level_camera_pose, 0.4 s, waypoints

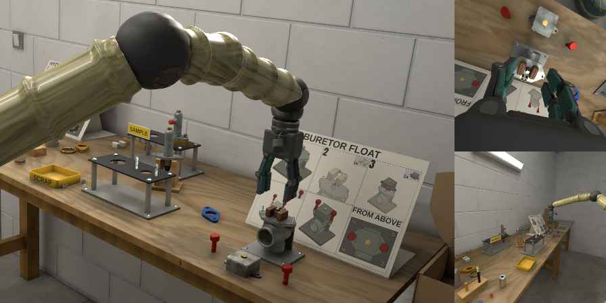R 159 421 1208, 0 100 1, -84 -1 54, 58. Base. Camera 595, 3 27 96, 100 -9 0
R540605552500600501416499554058 B500500500

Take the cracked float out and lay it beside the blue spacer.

R542609554501600501422500562058
